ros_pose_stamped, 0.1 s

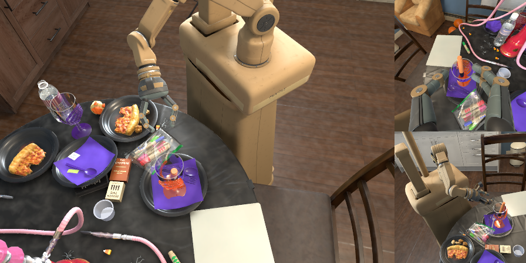R 149 -385 293, 78 -25 -58, -32 -95 -2, 40, tips 0 -27 122, 10 27 123, -10 26 124. Camera 582 -533 923, -48 28 -83, 55 84 -3
pose: {position: {x: 0.1485, y: -0.3846, z: 0.2935}, orientation: {x: 0.876, y: -0.147, z: 0.455, w: 0.068}}
gripper: {position: 0.0395}
thumb: {thumb_x: 0.0000, thumb_y: -0.0274, thumb_z: 0.1220}
index: {index_x: 0.0097, index_y: 0.0268, index_z: 0.1233}
middle: {middle_x: -0.0097, middle_y: 0.0264, middle_z: 0.1236}

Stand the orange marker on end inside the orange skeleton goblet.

finished: true
